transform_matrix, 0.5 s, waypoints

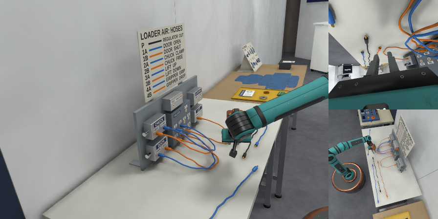R 542 243 94, 42 -58 -70, 82 57 1, 24. Camera 63 1135 650, 66 -66 -36, -73 -68 -8
matrix: -0.392 0.820 0.418 0.542 0.577 0.573 -0.583 0.243 -0.717 0.013 -0.697 0.094; gripper: 0.024

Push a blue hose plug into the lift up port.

matrix: -0.119 0.986 0.118 0.433 0.696 0.167 -0.698 0.317 -0.708 -0.001 -0.707 0.072
